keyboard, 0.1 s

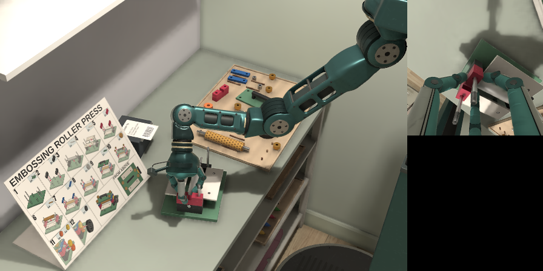R -38 1224 1176, 8 100 -2, 14 1 99, 35, tips 0 -27 153, 22 13 152, -22 12 152. Base. Camera 1303, 1 65 76, 100 -1 0

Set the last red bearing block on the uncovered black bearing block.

> r14
